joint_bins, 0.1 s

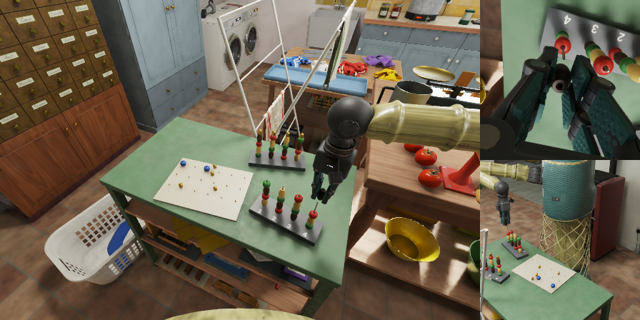R joints 111 61 73 132 99 85 -77, 538 -223 192, 0 0 -100, 55 84 -1, 17. Torso joints 626. Base. Head 0 43. Camera 134 -1 680, 74 0 -68, 0 -100 0

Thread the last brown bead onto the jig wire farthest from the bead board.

128 128 128 129 128 128 129 30 128 128 128 128 128 128
